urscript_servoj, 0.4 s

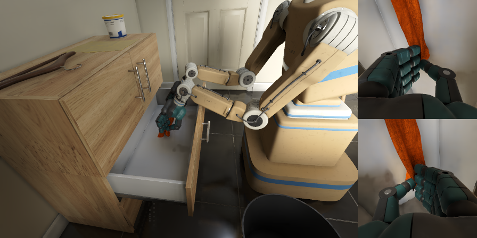R joints 47 -5 84 -11 -82 26, 727 -97 384, 47 -1 -88, 86 -21 46, 0, tips 0 -17 180, 43 3 183, 14 3 183, -14 3 183, -43 3 183. L joints 45 0 87 -6 -82 0, 726 129 386, 48 -1 -88, -86 21 -47, 0, tips 0 17 180, 43 -3 183, 14 -3 183, -14 -3 183, -43 -3 183. Torso joints 112. Camera 469 862 993, 19 -78 -59, -98 -18 -8
servoj([0.8125, -0.0798, 1.4586, -0.1848, -1.4293, 0.4484]) # right
rq_move(255) # right
set_thumb([0.000, -0.017, 0.180]) # right
set_index([0.043, 0.003, 0.183]) # right
set_middle([0.014, 0.003, 0.183]) # right
set_ring([-0.014, 0.003, 0.183]) # right
set_little([-0.043, 0.003, 0.183]) # right
servoj([0.7774, -0.0077, 1.5148, -0.1000, -1.4344, 0.0058]) # left
rq_move(255) # left
set_thumb([0.000, 0.017, 0.180]) # left
set_index([0.043, -0.003, 0.183]) # left
set_middle([0.014, -0.003, 0.183]) # left
set_ring([-0.014, -0.003, 0.183]) # left
set_little([-0.043, -0.003, 0.183]) # left
set_torso([0.112])

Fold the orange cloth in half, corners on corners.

servoj([0.7739, -0.0936, 1.4440, -0.1748, -1.4830, 0.4420]) # right
set_thumb([0.000, -0.005, 0.175]) # right
set_index([0.043, -0.001, 0.182]) # right
set_middle([0.014, -0.001, 0.182]) # right
set_ring([-0.014, -0.001, 0.182]) # right
set_little([-0.043, -0.001, 0.182]) # right
servoj([0.7396, -0.0212, 1.4998, -0.0896, -1.4884, -0.0018]) # left
set_thumb([0.000, 0.006, 0.175]) # left
set_index([0.043, 0.001, 0.181]) # left
set_middle([0.014, 0.001, 0.181]) # left
set_ring([-0.014, 0.001, 0.181]) # left
set_little([-0.043, 0.001, 0.181]) # left
